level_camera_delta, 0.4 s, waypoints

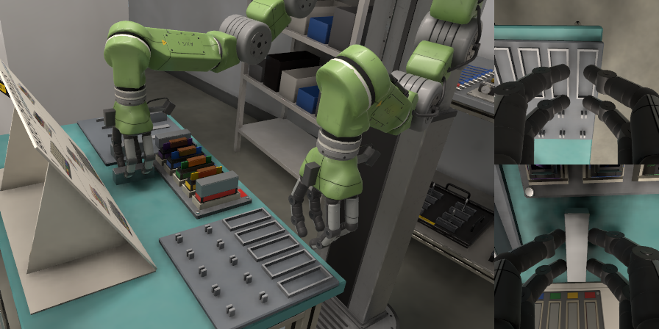R -192 510 821, 0 100 0, 54 0 -84, 20, tips 18 -17 148, 18 19 148, -18 18 148, -18 -19 148. L 156 447 565, 0 100 0, 52 0 -85, 13, tips 19 14 146, 18 -15 146, -18 -15 146, -18 15 146. Base. Camera 542, 5 51 86, 100 -10 0

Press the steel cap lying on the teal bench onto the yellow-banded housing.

R500490500500500500481t500532480i500455469m500455468r500545469 L500500500500500500501t500500500i500500500m500499500r500500500 B500500500
